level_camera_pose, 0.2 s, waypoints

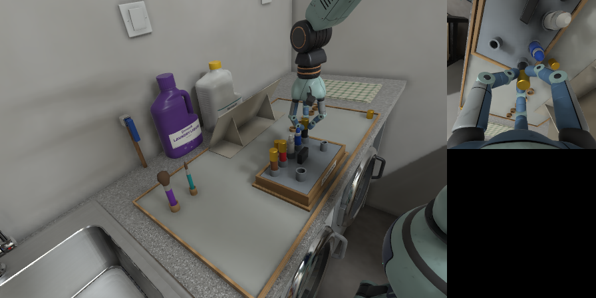R 201 364 634, 0 100 0, -74 0 68, 15, tips 0 -12 145, 16 6 145, -15 8 146. Base. Camera 475, -8 55 83, 99 15 0
R550591408500600500426500568015t500500500i500500500m500500500 B500500500

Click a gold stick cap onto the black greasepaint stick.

R550591409500600500426500568002m500500499
